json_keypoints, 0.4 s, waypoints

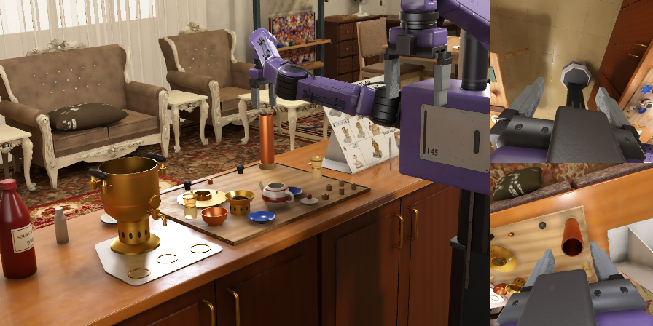R 16 -796 1165, 0 0 -100, -100 5 0, 66. L 561 170 1409, 0 0 -100, 0 -100 0, 94. Base. Camera 1661 903 1684, -64 -71 -29, -73 68 -3
{"right": {"points": [15.4, -795.5, 1285.0, 58.3, -798.0, 1165.1, -27.3, -793.6, 1165.0]}, "left": {"points": [561.3, 169.4, 1528.8, 561.3, 112.6, 1408.7, 561.4, 226.6, 1408.9]}, "base": [0.0, 0.0, 0.000]}

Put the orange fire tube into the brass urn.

{"right": {"points": [13.6, -789.4, 1219.6, 56.7, -791.9, 1099.8, -28.9, -787.5, 1099.5]}, "left": {"points": [560.1, 169.7, 1529.2, 560.3, 112.9, 1409.2, 560.3, 226.9, 1409.3]}, "base": [0.2, 0.0, 0.000]}
